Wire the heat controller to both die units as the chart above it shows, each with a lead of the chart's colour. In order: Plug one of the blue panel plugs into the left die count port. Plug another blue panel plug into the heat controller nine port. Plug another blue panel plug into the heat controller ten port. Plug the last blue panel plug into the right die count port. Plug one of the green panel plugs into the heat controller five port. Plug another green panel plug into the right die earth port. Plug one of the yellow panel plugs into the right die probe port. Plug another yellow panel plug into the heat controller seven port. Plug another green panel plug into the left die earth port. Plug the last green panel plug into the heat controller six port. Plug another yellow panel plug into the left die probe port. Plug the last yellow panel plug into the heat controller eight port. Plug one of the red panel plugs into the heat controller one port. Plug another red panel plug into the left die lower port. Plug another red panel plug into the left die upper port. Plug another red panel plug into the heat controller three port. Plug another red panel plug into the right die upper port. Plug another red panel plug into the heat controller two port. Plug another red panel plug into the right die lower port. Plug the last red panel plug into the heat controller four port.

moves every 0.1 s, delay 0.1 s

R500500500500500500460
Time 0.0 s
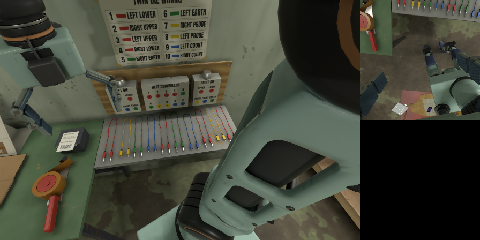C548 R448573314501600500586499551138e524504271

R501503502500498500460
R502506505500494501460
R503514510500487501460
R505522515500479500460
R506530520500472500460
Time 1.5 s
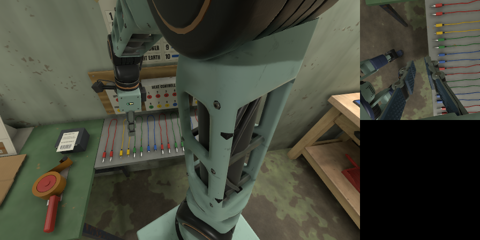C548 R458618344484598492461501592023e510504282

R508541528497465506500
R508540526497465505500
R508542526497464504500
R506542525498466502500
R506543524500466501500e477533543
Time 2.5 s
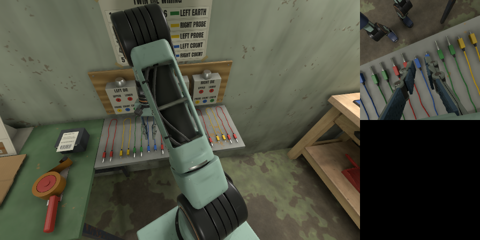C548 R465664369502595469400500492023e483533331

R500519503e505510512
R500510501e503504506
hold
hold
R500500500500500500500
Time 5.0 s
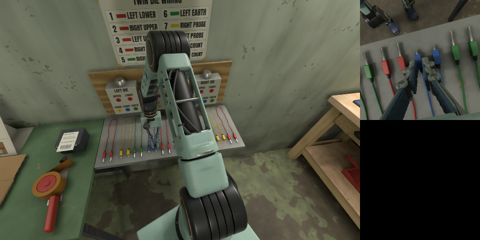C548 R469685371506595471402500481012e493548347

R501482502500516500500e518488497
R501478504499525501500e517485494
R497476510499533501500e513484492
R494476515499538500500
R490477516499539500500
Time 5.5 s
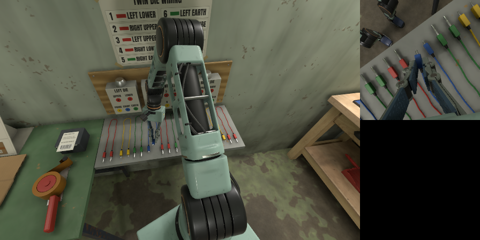C548 R468675374492596472403499525012e500541345

R487478517499539500500
R484480516499538500500
R482482515500538500500
R482484514500539500500
R480485512500539501500
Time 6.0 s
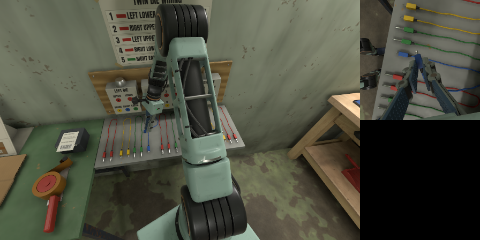C548 R459663383475596484446500584012e501534339

R480488510499540500500
R480490508499539500500e480489481
R478492505500540500500
R479495501500540500500
R479497498499540500500
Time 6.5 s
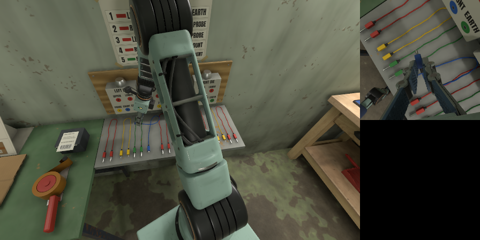C548 R448658387471595506519500598012e493527329

R479499496499540500500
R479501497499541499500
R479502500499541499500
R479501508500539499500
R481501514500537500500e448524473
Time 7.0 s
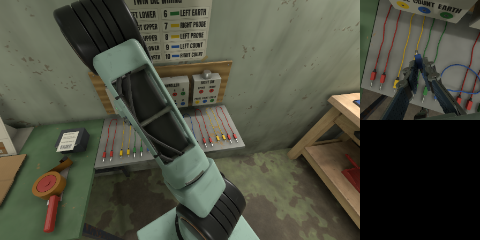C548 R437657387483596523581500558012e473527315

R485501519500531500500e457528482
R490501521500524500500
R496501519500514500500
R498501514
R500500507501501500500
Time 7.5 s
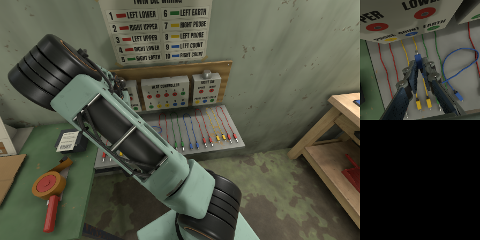C548 R431657397496596529598499517012e454539307

R500500502
R500500500
hold
R500500501
R499499504500500501500
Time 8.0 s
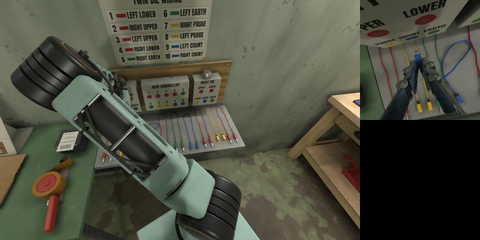C548 R431657398495595530598499517012e453540308

R497498508
R497499511499500501500
R498500511
R499500510
R499499509
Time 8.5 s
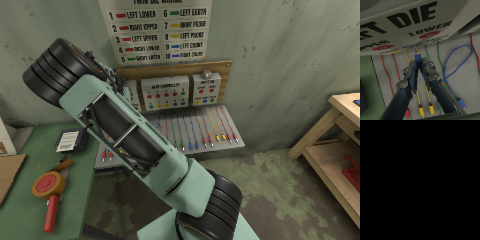C548 R430656403495596528599501517012e454542311

R498499509
R498500509
R498501512
R498501514
hold
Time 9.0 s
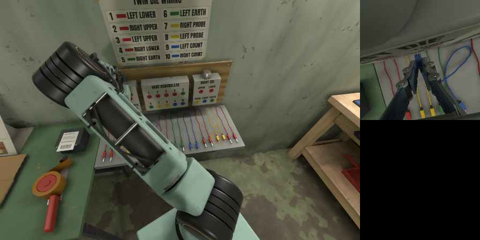C548 R429656407495596527599500517012e453545315

hold
R500501503
R501501499
R501501498
hold
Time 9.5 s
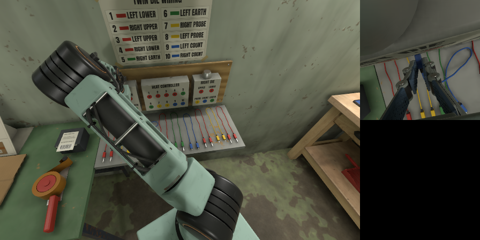C548 R429656407494595529598501517012e454545314

hold
R501501498500500499511
hold
hold
hold
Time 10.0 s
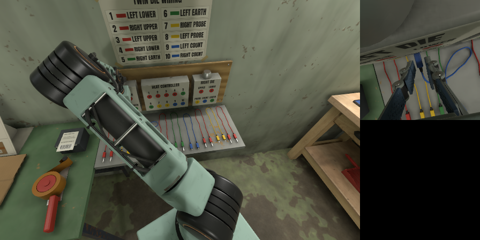C548 R429656406495595529598500517023e454544314

R500496499
R500489497
R502484487500498500500
R505482472500493500500
R508485460500483500500
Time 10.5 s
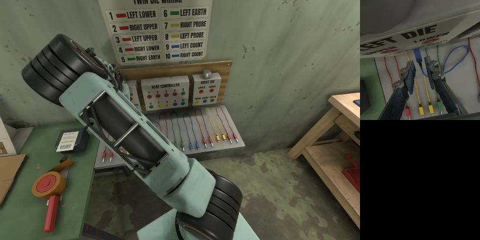C548 R430652402494595529598500520023e455541311

R512492456500472500500
R516498457500465500500
R518499461500462500500e545471505
R517499466500460500500e543478509
R517499469500458500500
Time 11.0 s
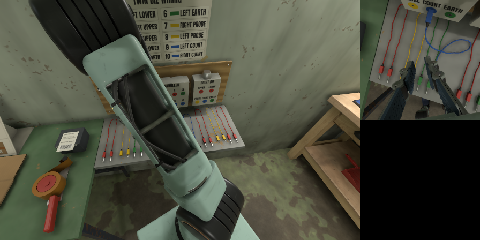C548 R438649379479595521571500571023e474522307

R518500473499458499500
R518502477499459499500
R517505481500458500500
R517508485500457500500
R516509489500458500500
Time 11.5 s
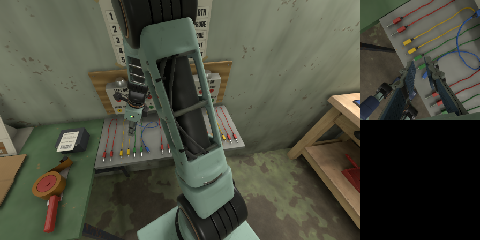C548 R447650366471596500499500600023e493517313

R514511492500457499500e504512521
R513513496500457499500e499515522
R512515500500457500500e498518524
R512516504500458500500
R511517503500458500500
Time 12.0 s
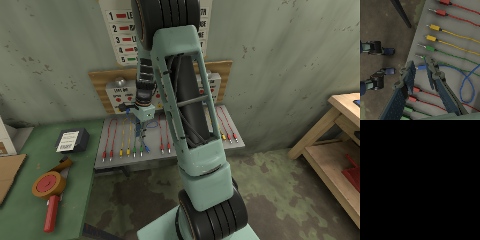C548 R455657364480596478427500568023e495523325

R511519503501458500500
R509520503501460500500
R507519502501464500500
R505518501501470500500
R503515500501479500500
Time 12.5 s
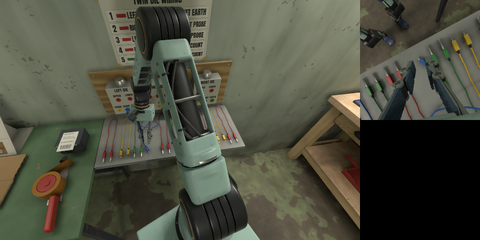C548 R460667365500596470400500500023e492534336

R501512500501488500500
R500508500500494500500
R499503500500498500500
hold
hold
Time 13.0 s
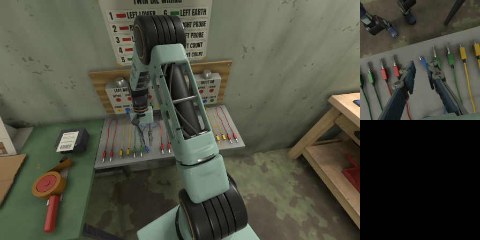C548 R460672365506596471402500483023e490538339

R500500500
R500501501500496500500e503501502
R499501502500490500500e505504506
R497504504500482500500e506509510
R496511507500473500500e507517515
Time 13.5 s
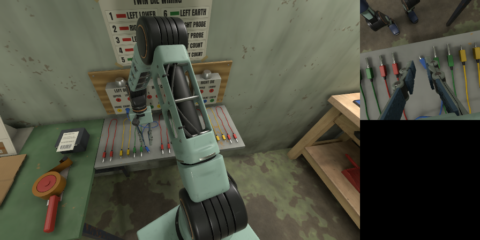C548 R460672366508596472404500472023e491539340

R496518506500473500500e506522518
R497521504500483500500e505521516
R498521502501493501500e505518513
R499518501e507516511
R500513501e506512508
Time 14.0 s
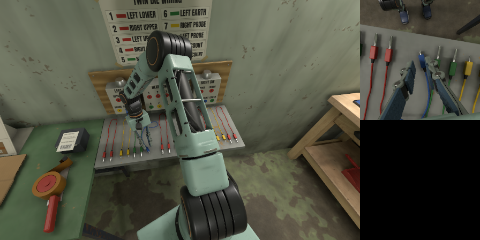C548 R458682368517596476418500443023e494550348

R500508500
R501504500500500500477
hold
hold
hold
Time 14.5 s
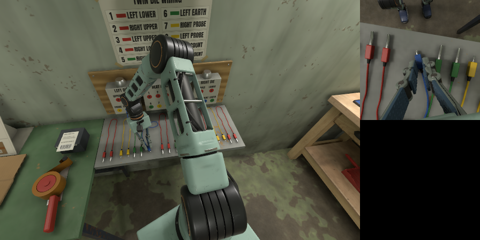C548 R458685368517596476418500443012e495553351

hold
hold
R500497500500501500500
R500490500500502500500
R500480500500508500500
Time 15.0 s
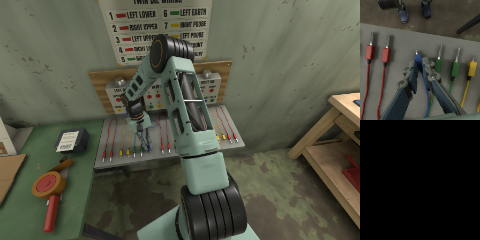C548 R459684368516596476417500444012e495553351

R501469500500517500500
R504463501499526500500
R508461502499533500500
R511461502498537500500
R514463501498539500500
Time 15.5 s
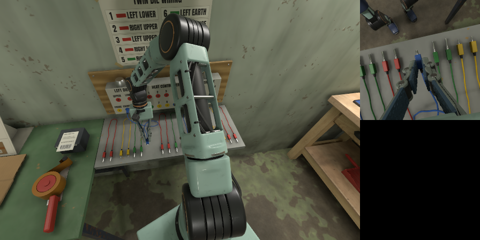C548 R461666369504596472401500485012e503541345

R516467502499539500500
R517470504499539500500
R518474505499539500500
R519476507499540500500
R519480508499539500500
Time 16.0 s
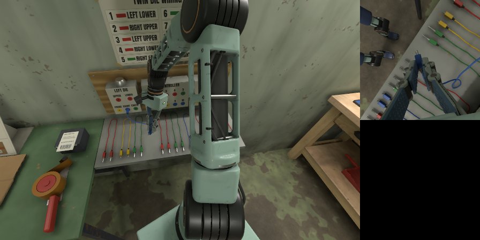C548 R470649371483596476418500557012e515525332

R519483510499540500500
R518486511499540500500
R519490513499540500500
R518494514500540500500
R518497515500541500500
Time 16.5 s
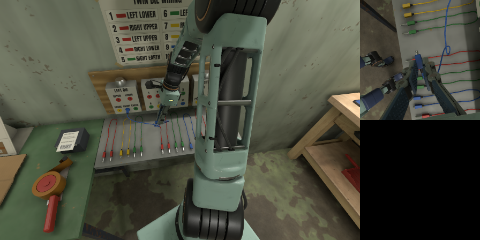C548 R480642377471596494482500598012e520516319

R518499516500540500500
R517500518500540500500
R517501519499540500500
R517500521499541500500
R517501523500541499500
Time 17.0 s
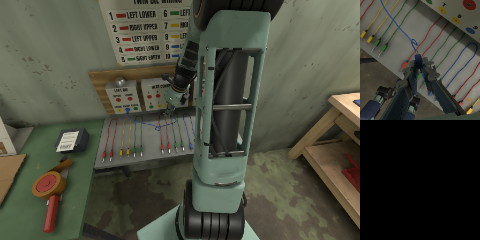C548 R489641387475596516555501583012e518513313

R515504525500540499500
R513511527500538500500
R513519531500537500500
R509525532500529500500
R503528529500516500500
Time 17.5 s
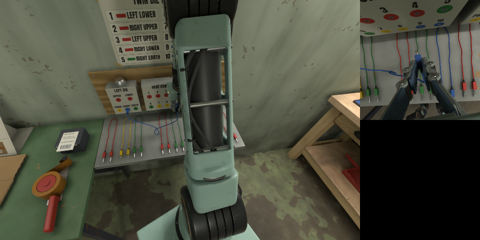C548 R497647402492596528596500527012e507517319

R500525522501507500500
R499516514
R498507508
R499502503
hold
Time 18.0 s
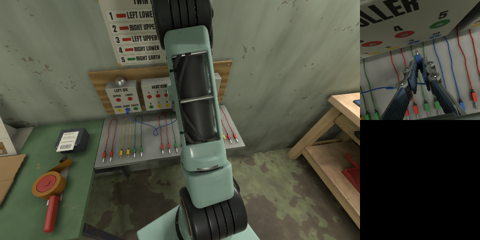C548 R497656411495595529599500517012e502525330

hold
R499502505
R497504510
R497503511
R498500510
R499500509
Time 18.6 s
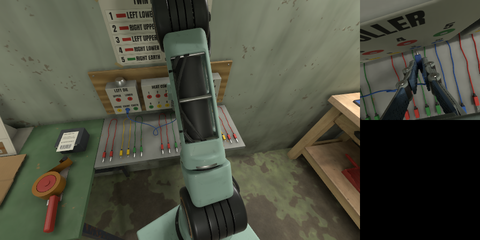C548 R496657414495596529599500517012e501528332

R499500510e495505505
R498501512
R498501514
R498501513
R499501508
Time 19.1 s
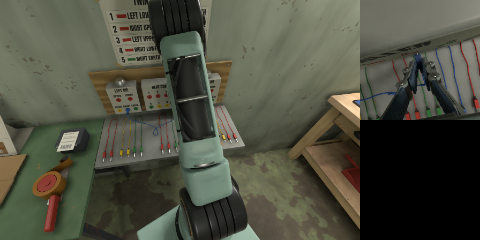C548 R495657418495596528599500517012e499530335

R500502504
R500502499
R500501499
R500501499
hold
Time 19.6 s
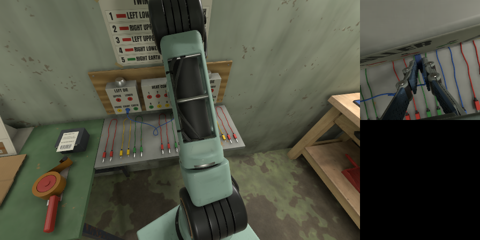C548 R495657417495595530599500517012e500529334

hold
R500501499499500500511
hold
hold
hold
R501496499
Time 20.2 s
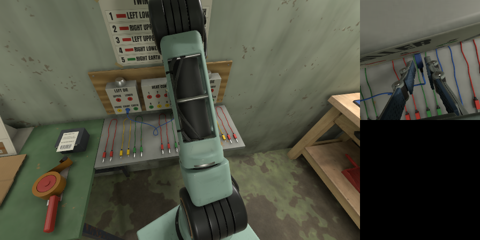C548 R495657417495596529599500517023e500529334

R501490497
R502485487500503500500
R504482472500507500500
R506486460500516500500
R508493454500527500500
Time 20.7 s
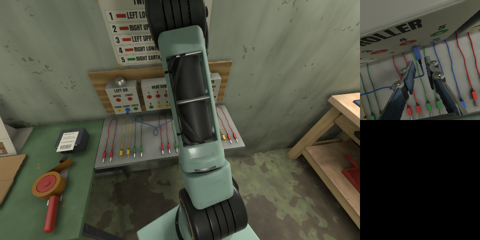C548 R496652411496596529599500512023e499524327

R508500455499535500500
R509502458498539500500
R510502463498540499500
R511502467499541499500
R510502471499543499500
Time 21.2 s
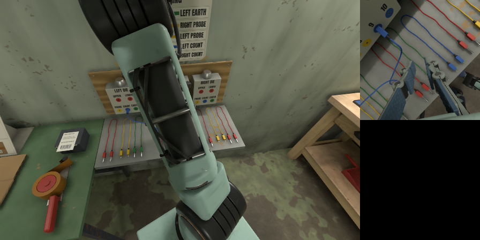C548 R501650388513596526587501452023e484519310

R511503474499543499500
R510505479499542499500
R510508482499543500500e467526505
R510510486499543500500
R510512491499543500500
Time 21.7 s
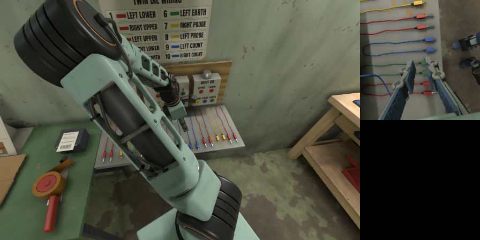C548 R507651375528596508526501403023e465528306

R510513496499542500500
R510514500499542500500
R509515502499542500500
R510517503500543500500
R510518503500542500500
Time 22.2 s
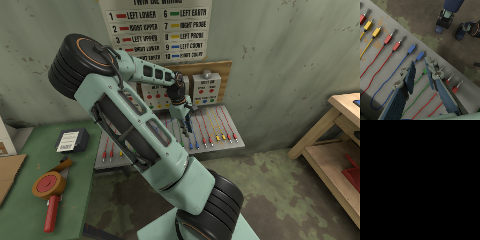C548 R512658373525596484447500415023e458545320

R509519502500540501500
R507519502500537501500
R506517502500530500500
R503514500500521500500e506515514
R501512500500513500500
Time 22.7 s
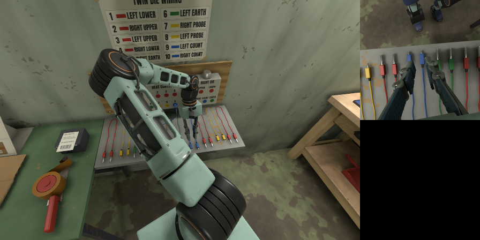C548 R517668374509596472404500470023e463557335

R501508500500506500500
R500503500501502500500
hold
R500499500500500500500
hold
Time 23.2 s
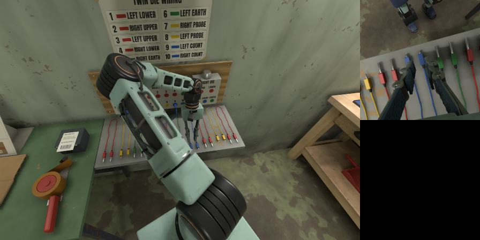C548 R517672374505596472401500483023e464561338

hold
R500506499
R499512498500499500500
R499519499
R499522499
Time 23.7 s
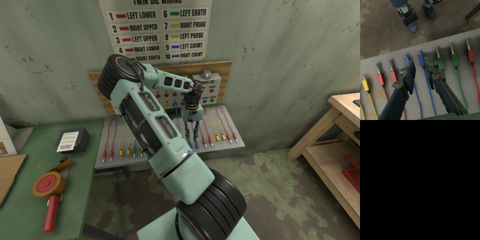C548 R517674374505596471402500483023e464562339

R499520499
R500516500
R500511501500500501500
R500507500500499500477
hold
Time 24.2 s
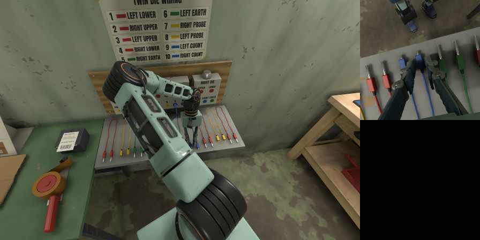C548 R517684374505595471402500482023e464568342

R499500500500500500500
hold
hold
hold
hold
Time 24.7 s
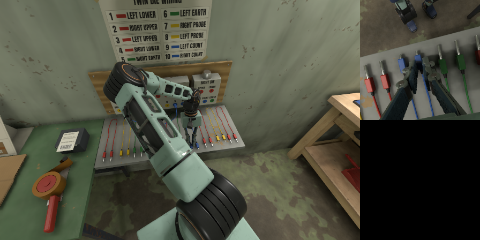C548 R517685374505595471402500482012e464568342

R500495500500497500500
R500489500500493500500
R499483502500484500500
R498479505500475500500e489487485
R496477512500468500500
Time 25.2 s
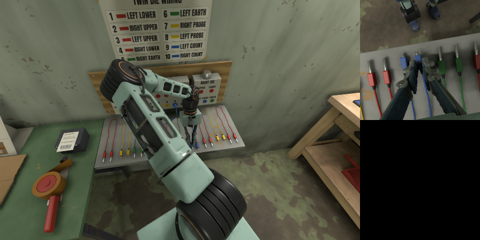C548 R516680374509596472405500470012e463564339

R494477518500463500500
R494478522501462500500
R494479523501461500500
R494481523500462500500
R494483523500461500500
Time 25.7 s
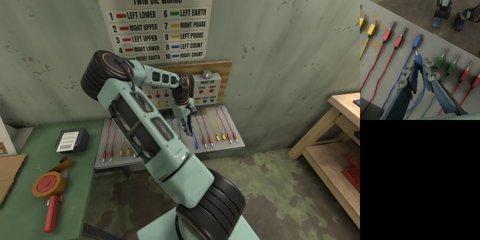C548 R514668383524596484445500417012e459555331

R494485521501461500500
R495485519501461500500
R496487517501461500500e509477488
R496489516501460500500
R497491511501460500500
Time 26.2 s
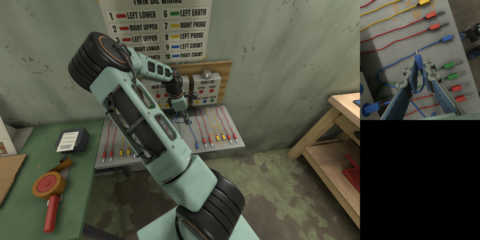C548 R511660394529596504516500401012e463544325

R498493508501460500500
R499496504501460500500
R500497501501459500500
R501498502500460500500
R500498505500460500500
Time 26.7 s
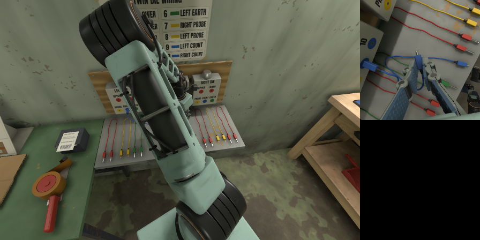C548 R510657398519595524580500440012e479528322

R499498512500461501500
R498498518500463501500
R498498523500469500500
R498499524501477500500
R498500520501487501500
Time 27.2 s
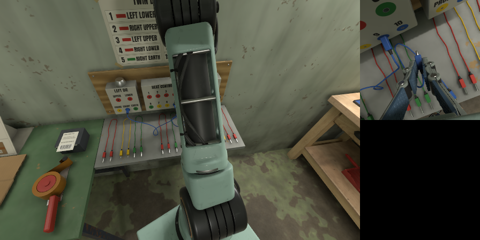C548 R509657405500596529600499504012e504523328

R498501513500495501500
R498500507
hold
hold
hold
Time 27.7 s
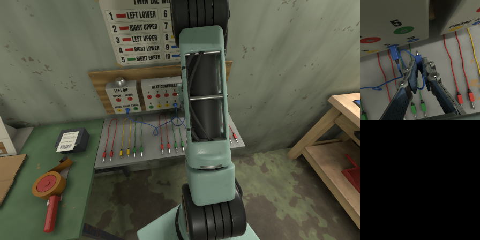C548 R508657412495596529598500517012e509526332

R499501503
R498501507
R498501508
R499500508
R499500508
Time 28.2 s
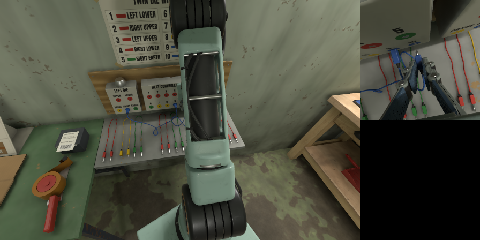C548 R507657414495596529599500517012e508527333

R499500508
R498500509
R498499510
R499499511
R498499512
